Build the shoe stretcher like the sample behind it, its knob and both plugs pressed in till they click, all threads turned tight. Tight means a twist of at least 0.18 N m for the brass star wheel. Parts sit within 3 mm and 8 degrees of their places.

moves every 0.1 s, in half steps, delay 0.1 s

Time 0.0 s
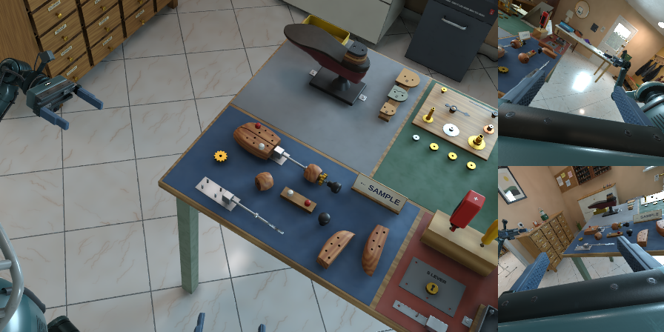C555 R505759340511506599598517488110e470822268 L418756462584507446451468419110e331795446

hold
R500496500 L500496500
R500484500e500484500 L500484500e500484500
R500468500e500466500 L500468500e500466500
R500454500e503454499 L498452499e500454500
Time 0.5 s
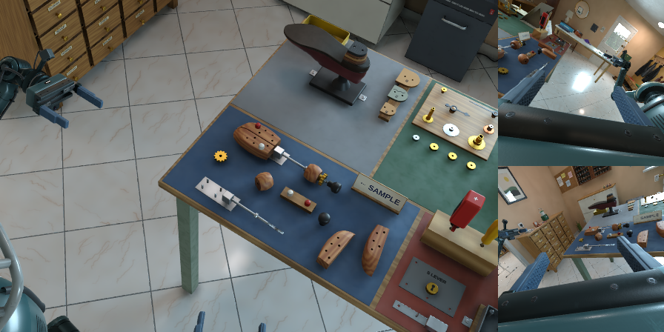C555 R505756340511506599598517488110e471820268 L418754462584507446451467419110e331794446

R500448500e507452498 L500448500e501452503
R500452500e506454500 L500452500e501456503
R500458500e500458500 L500458500e500460500
R500460500e497460501 L500460500e500460500
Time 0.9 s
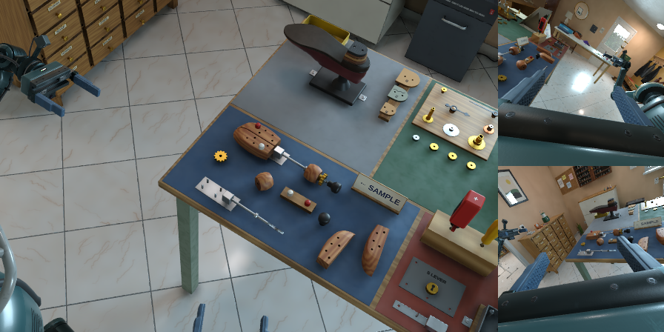C555 R505746340511506599598517488110e472810268 L418743462584507446451467419110e331784446

R500458500e498458499 L500460500e500458500
R500458500e500458500 L500458500e500458500
R500464500e496462501 L500464500e498462499
R500476500e489472502 L500476500e497468497
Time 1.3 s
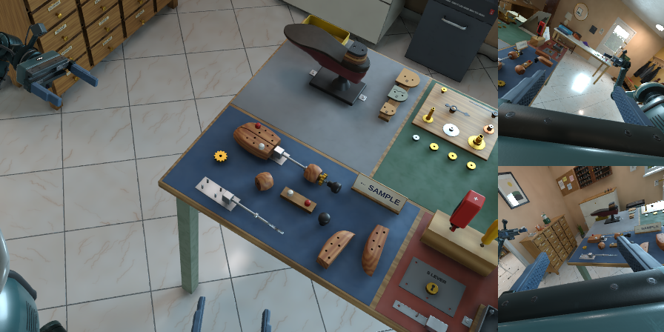C555 R505736340511506599598517488110e472801267 L418734462584507446451468419110e331775446

hold
hold
hold
hold
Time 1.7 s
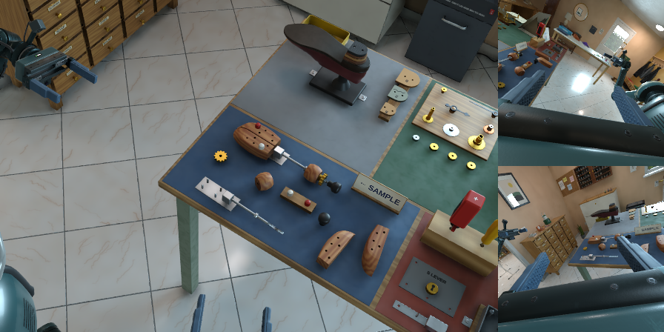C555 R505735340511506599598517488110e470798268 L418733462584507446451468419110e330771445

L500498500
B502499501
B508496504
B518492508
B528487513
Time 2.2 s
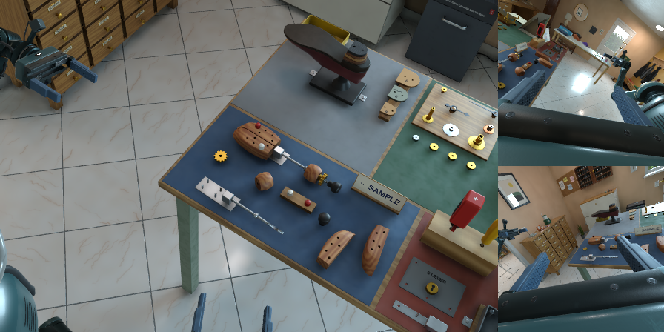C555 R506734341510506599598517489110e472798269 L418732462584507446451468419110e331771446

B539483518
B547480521
B553477524
B558475527
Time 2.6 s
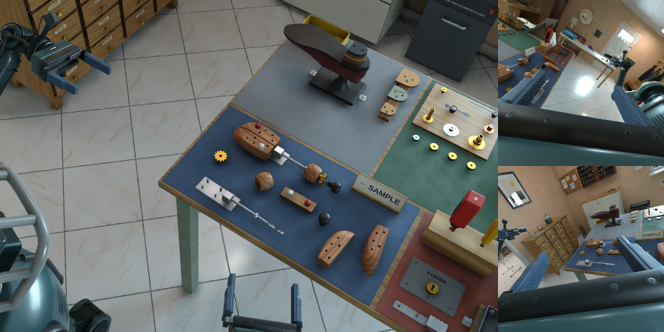C555 R521735353506506600598517493110e490798279 L428732470587507451455468417110e341771449

B560474528
B560474528
B559475527
B556476526
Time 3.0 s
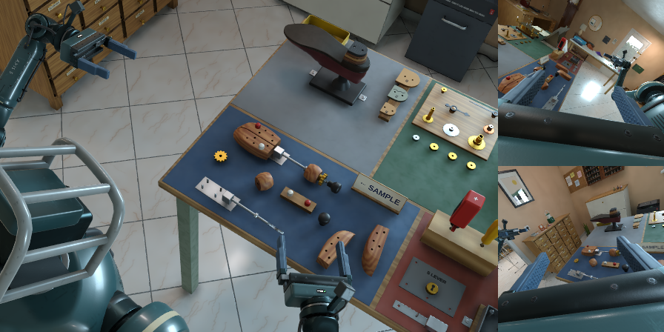C555 R545735375497506600599517502110e520798298 L442733484590507458462468413110e357771455

B551478524
B544481521
B535484516
B526488512
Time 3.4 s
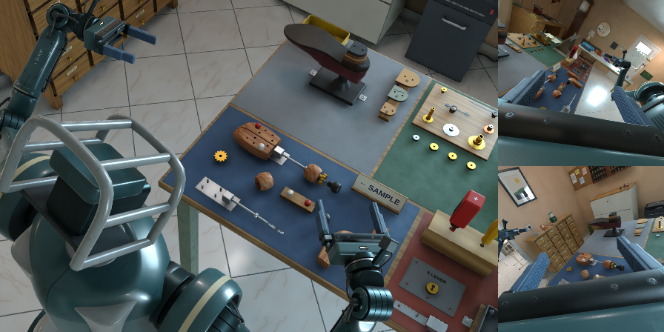C555 R564735396490506599598517509110e545798317 L453733497593508465469467411110e371771462

B516493507
hold
hold
hold
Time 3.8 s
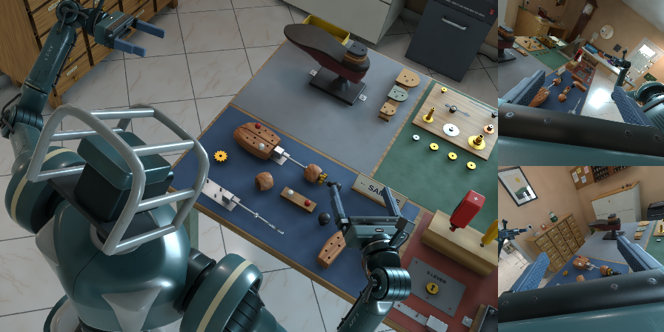C555 R570735403488506599598517511110e553798324 L457733501594507467471467410110e376771465

hold
hold
hold
hold
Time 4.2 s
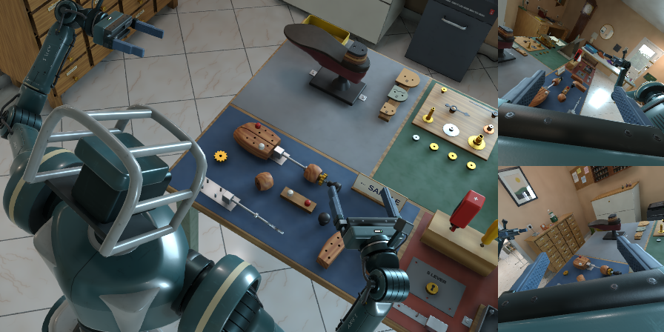C555 R569735402488506599598517511110e552798324 L457733501594507467471468410110e375771465

R490518518494494492460 L516520484505502504460
R477538537487488483460 L533544467509504510460
R465556552479480474461 L547564449514504513460
R461566559474474466500 L555578438519506517460
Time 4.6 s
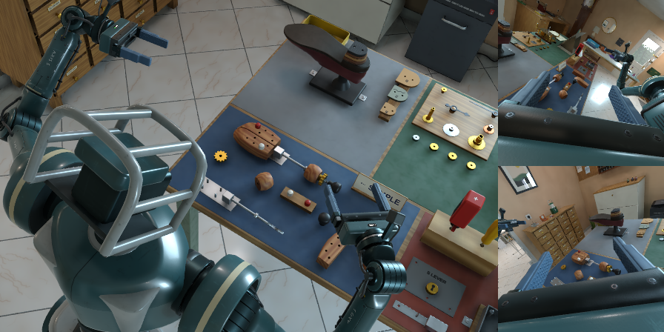C555 R566740408483514598598509516094e553797324 L461739496593513466471470409091e375772464

R458570560471468462500 L561586434523510520460
R459568558471462461500 L561588432526512524464
R460566554473458461500e542460538 L559588432527514526500
R462564550473456461500e539462552 L559588433527514526500
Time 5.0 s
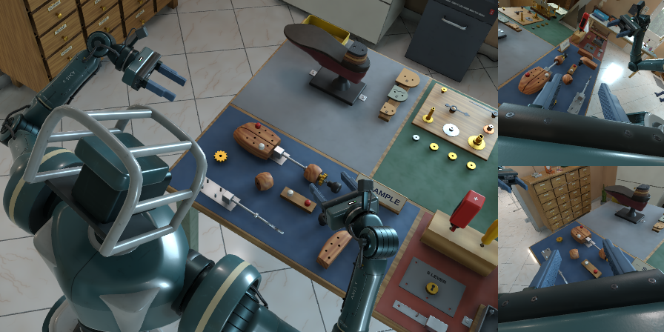C555 R557754420466540585590488541068e560790326 L474757482587534463468482407055e376776462

R464562549474452464500e535464565 L556586435527516526500
R465562547476448466500 L557588433527518526500
R465560545478448471500 L556586435527518526500
R465556545479446474500 L556586435524518527500
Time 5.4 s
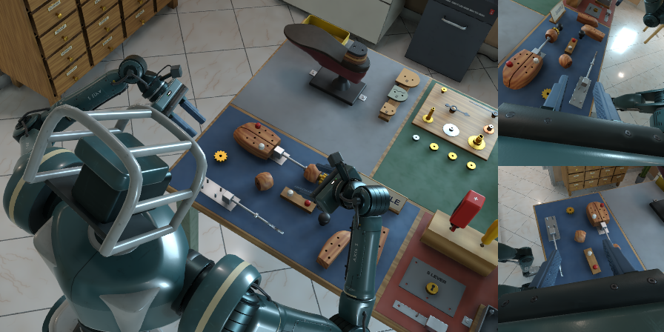C555 R549768431453564561564477574068e568783339 L487776467573557462458494409042e383778464

R465556545480444478500 L556584437523518527500
R465556545481442481500e502462585 L554584436521518524500
R465558545482440483500e506446582 L554586436518518521500
R467556546482440485500e501436585 L550584441515516518500
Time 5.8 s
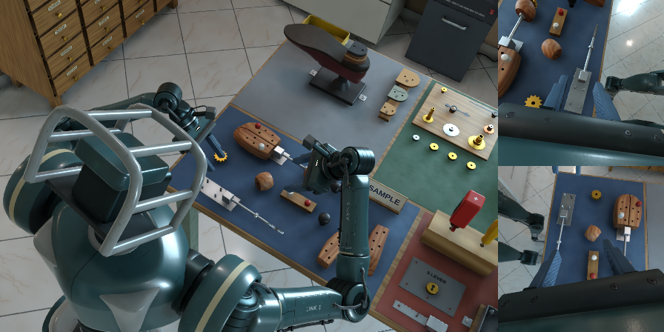C555 R541780441445579528523482596068e568776359 L499794453555575465447499415042e398781466

R469560548482442490500e485442594 L538576458511510512500
R467560552483444494500e465448602 L520562477506506508500
R468562550485448499500e448458603 L505534491
R471560549487454500500 L501510498
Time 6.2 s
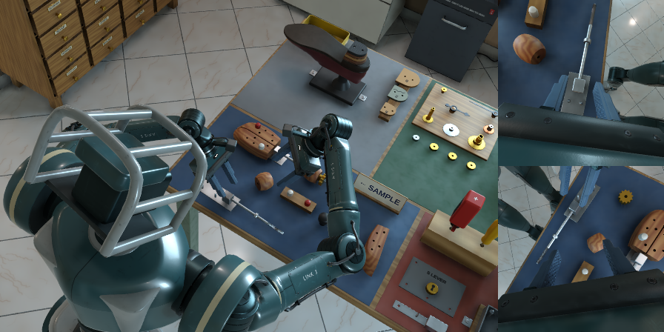C555 R533793452445583493479494598068e565764379 L506809445546582466441500419042e409785464

R479558535489466501500
R488554521494478500500
R497538508498490499500
R499516502
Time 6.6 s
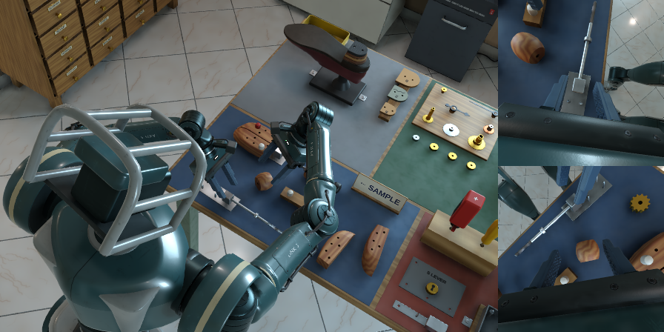C555 R529805458448582475457500590068e551760396 L506809445546582466441500419042e409786464

R500504500500500500500
hold
hold
R496518501 L503522497
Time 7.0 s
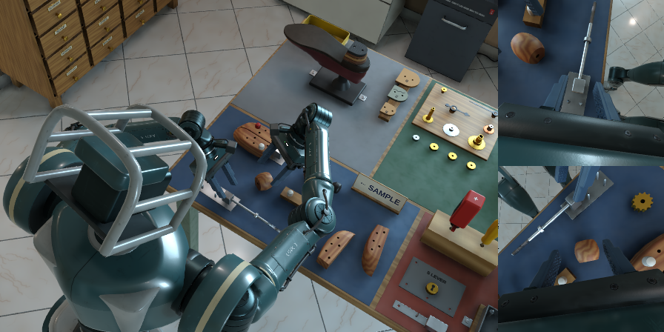C555 R529806459448582475457500590068e550760397 L506809445546582466441500419042e409786464

R491538501 L506544496
R489550502 L503552497
R493550502 L502544501
R496546501 L500528500
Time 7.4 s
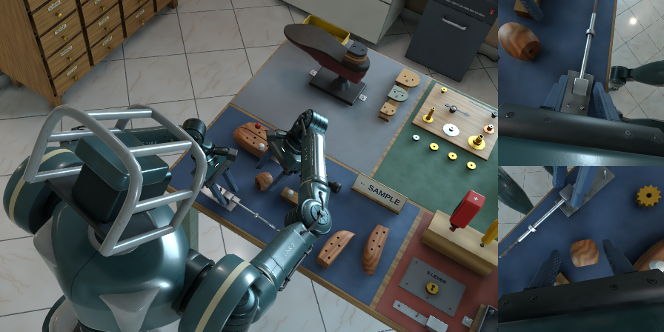C555 R527814459448582475457500590068e548762398 L507818444546582466441500419042e408788462

R500540500
R500522500
R500506500
hold
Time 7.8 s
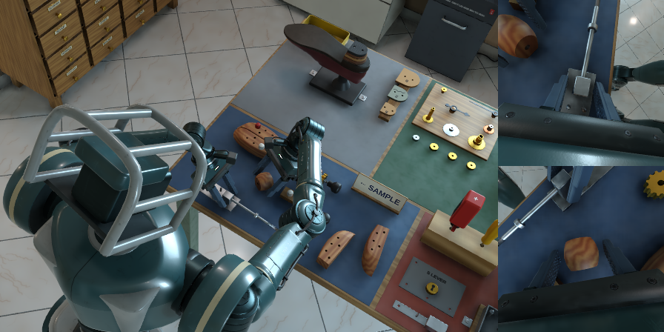C555 R527820459448582475457500590068e545765399 L507820444546582466441500419042e408789461

hold
R500500500500500500460 L500500500500500500460
R500500500500500500460 L500500500500500500460
R500500500500500500460 L500500500500500500464
R500500500500500500460
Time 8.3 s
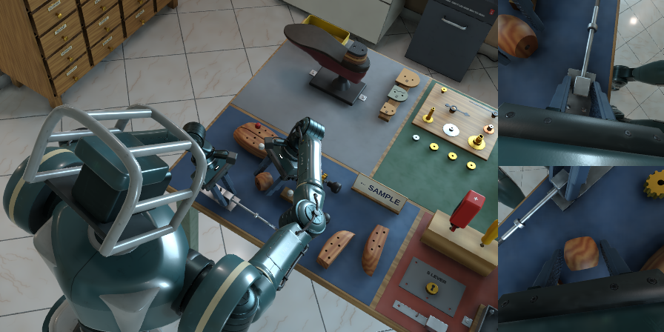C555 R527820459448582475457500590051e545765398 L507820444546582466441500419023e408789461

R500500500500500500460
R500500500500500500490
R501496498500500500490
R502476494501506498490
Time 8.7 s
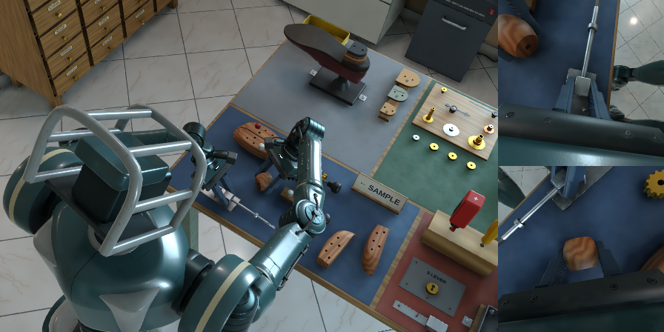C555 R527820459448582475457500590047e545765398 L507820444546582466441500419022e407789461

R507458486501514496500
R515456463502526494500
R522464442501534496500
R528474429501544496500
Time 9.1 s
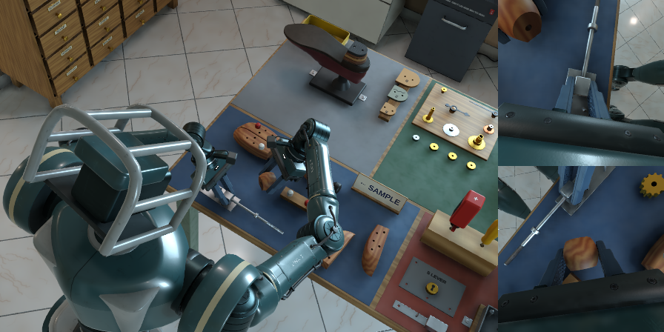C555 R529812453448584484470500595049e555766390 L507820444546582466441500419022e408789461

R532484420501552496500
R533494416501554498490
R533498416502556501490
R535500415504556501490
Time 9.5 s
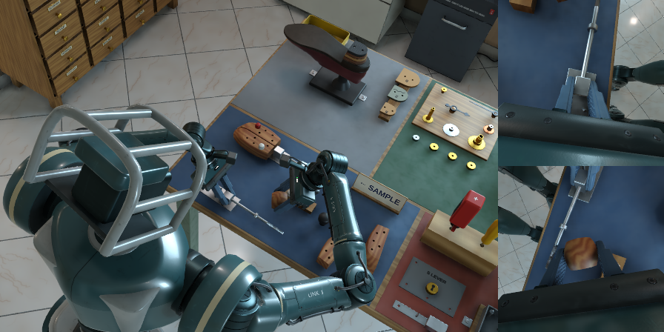C555 R537809436448586504508500600047e570770363 L507820444546582466441500419022e407789461

R536502413502556505500
R534514421502552507500
R531532428504546508500
R516542455502534507500
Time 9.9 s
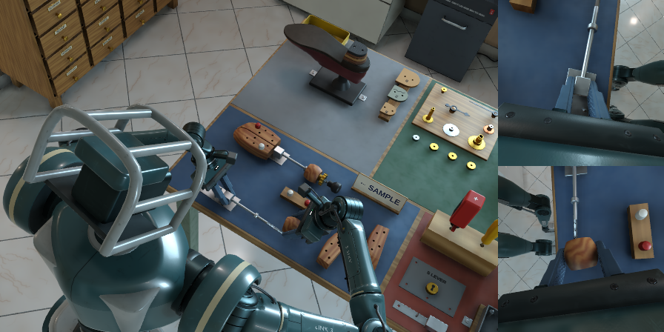C555 R544811419452583527547499588047e575768332 L507820444546582466441500419022e407789461

R500546487501522504500
R494536504
R494516504500502500500
hold
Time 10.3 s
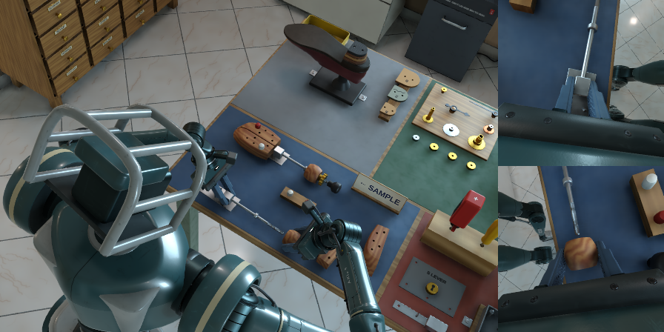C555 R545819416453582534559500581047e574767322 L507820444546582466441500419022e407789461

R500504500500500500500
hold
R497506501
R494510504500500500500
R491510508499500502500
R489510509
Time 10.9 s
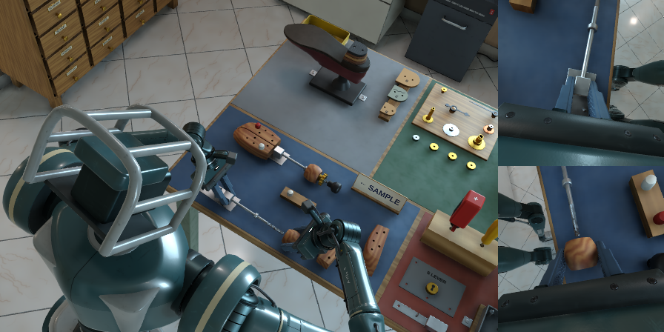C555 R544819416454582534559500581047e574767322 L507820444546582466441500419022e407789461

R487510508
R485510507
R487510508
R487510506
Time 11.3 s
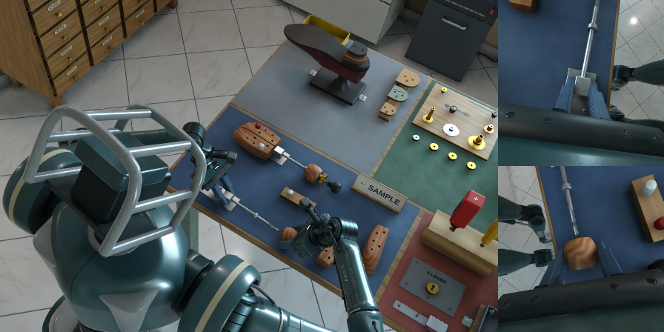C555 R543819418453581534560500580047e574768324 L506820445546582466441500419022e407789461

hold
hold
R496510499
R502510494
R503512492
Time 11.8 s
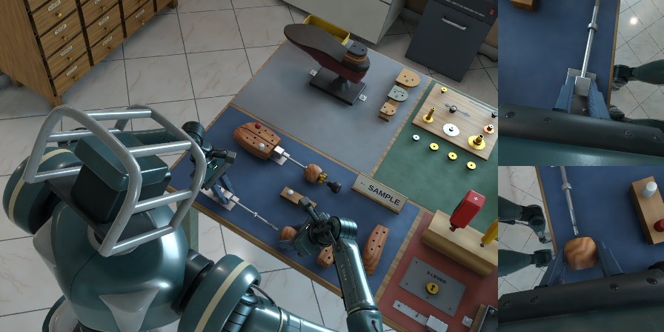C555 R542819418453581534560500580047e574769324 L506820445546582466441500419022e407789461

R502512494
hold
R499512496
L503500499500500500500
R499510496
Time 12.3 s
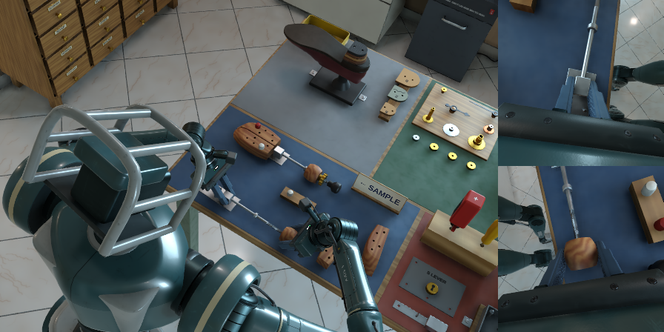C555 R543819418453581535560500580047e574768323 L507820444547582466441500419022e407789461

hold
R499508497 L500500500
R501508498
hold
R500510500
hold
R501512498
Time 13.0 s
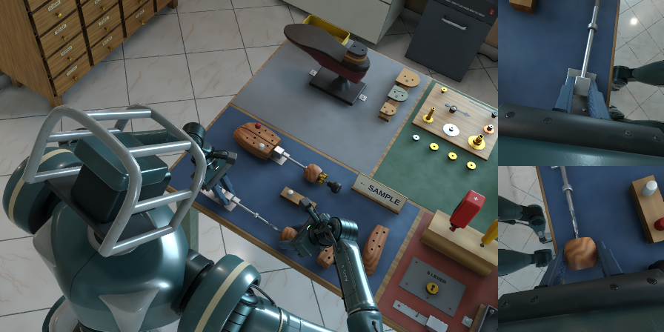C555 R543819418453581535559500580047e574768324 L507820444547582466441500419022e407789461

hold
R499514497
R497512497
hold
R497510497
R496510499
R493510502
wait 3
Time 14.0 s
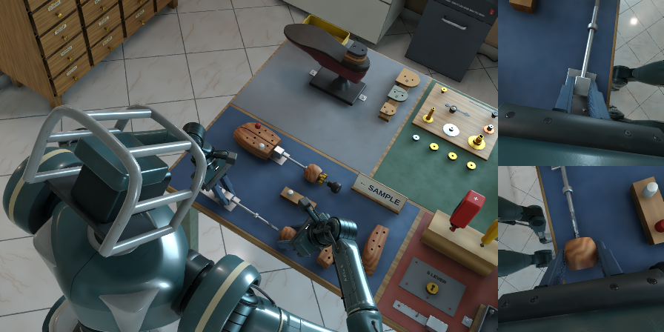C555 R542819418453581535560500580047e574769324 L507820444547582466441500419022e407789461

R481510512
R461510527
R450510536
R447510537
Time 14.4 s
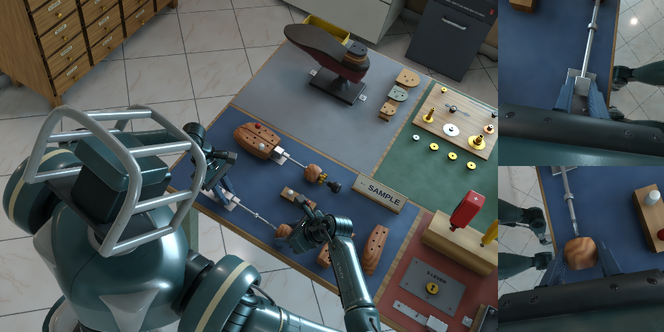C555 R538819421453581535560500580047e573771327 L507820444547582466441500419022e407789461

R448510535
R451510532
R463510523
R476512515
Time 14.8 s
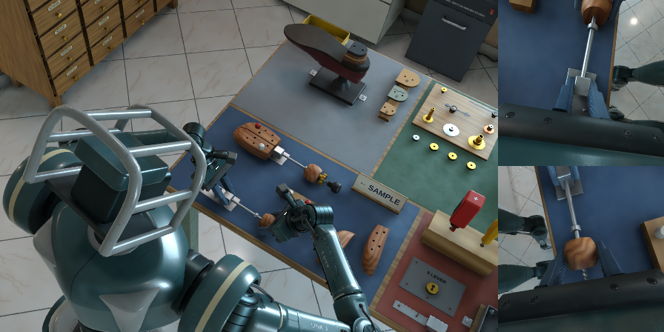C555 R528819428453581535559500580047e572776336 L507820444547582466441500419022e407789461

hold
R492512504
L503500499
hold
R493512502500500500523
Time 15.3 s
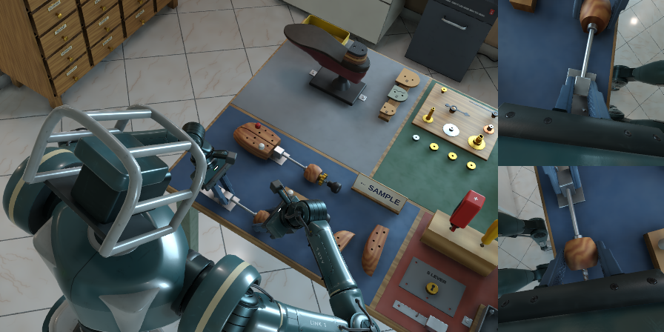C555 R526819430453581535560500580047e571777338 L506820445546582466441500419022e407789461

hold
hold
hold
R502494501
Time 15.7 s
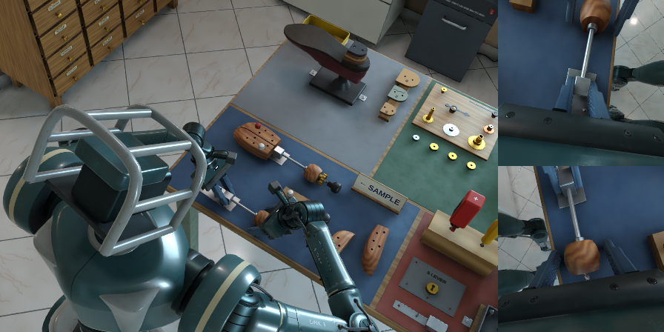C555 R525820430453581535560500580070e571778338 L507820444547582466441500419022e407789461

R505468498
R507442498498502499500
R496432518489516502500
R485438539477534505500
